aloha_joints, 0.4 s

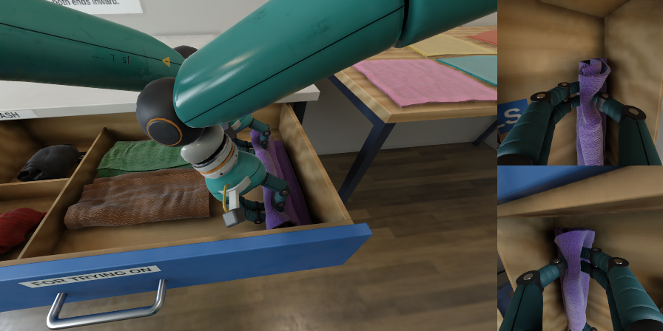R joints 80 11 -100 72 77 -90 -9, 380 -63 730, -3 -50 -87, -3 87 -50, 5, tips 0 -19 145, 12 3 145, -12 2 145. L joints 72 16 -84 46 -81 37 -59, 561 -59 727, 18 -49 -85, -10 -87 48, 7, tips 0 22 145, 12 -3 145, -12 -1 145. Torso joints 489. Base. Head -6 46. Camera 188 -8 1048, 69 -7 -72, -10 -100 0
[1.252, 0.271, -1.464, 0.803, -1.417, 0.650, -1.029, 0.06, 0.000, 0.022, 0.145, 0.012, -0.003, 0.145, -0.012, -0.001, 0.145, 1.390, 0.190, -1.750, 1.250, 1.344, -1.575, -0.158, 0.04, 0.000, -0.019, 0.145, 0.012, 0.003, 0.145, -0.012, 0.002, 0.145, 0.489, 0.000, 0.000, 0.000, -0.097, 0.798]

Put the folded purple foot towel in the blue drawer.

[1.264, 0.291, -1.512, 0.821, -1.455, 0.666, -0.971, 0.00, 0.000, -0.003, 0.134, 0.012, 0.011, 0.137, -0.012, 0.014, 0.136, 1.371, 0.172, -1.724, 1.227, 1.332, -1.526, -0.161, 0.00, 0.000, 0.004, 0.135, 0.012, -0.013, 0.136, -0.012, -0.013, 0.137, 0.489, 0.000, 0.000, 0.000, -0.097, 0.798]
